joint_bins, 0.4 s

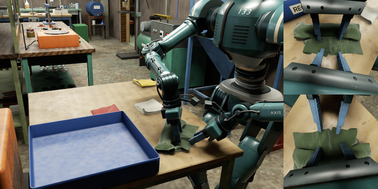R joints 61 7 -87 81 74 -80 -68, 375 67 20, -19 15 -97, 63 78 -1, 62. L joints 31 62 -80 124 28 -27 19, 332 113 17, 37 -61 -70, -86 -51 -1, 42. Torso joints 435. Base. Camera 891 757 518, -43 -83 -37, -89 45 2

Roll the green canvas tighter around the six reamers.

130 128 129 131 129 126 131 166 130 129 128 131 130 126 128 162 128 128 128 128
